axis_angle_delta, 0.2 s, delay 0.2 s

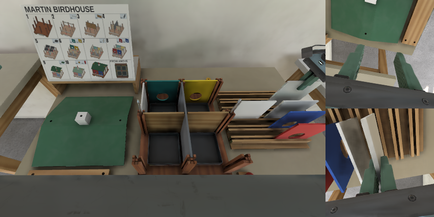R 549 -534 929, 0 0 -100, 100 2 0, 5. L 423 410 1103, -1 1 -100, -100 -2 1, 50. Base. Head 0 56. Camera 178 0 1316, 57 0 -82, 0 -100 0

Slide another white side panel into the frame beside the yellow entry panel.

right position: 0.0 0.0 10.0; rotation: -0.71 0.00 -0.71 0.7; gripper: 0.0
left position: 0.0 0.0 0.0
base: 0.0 0.0 0.0
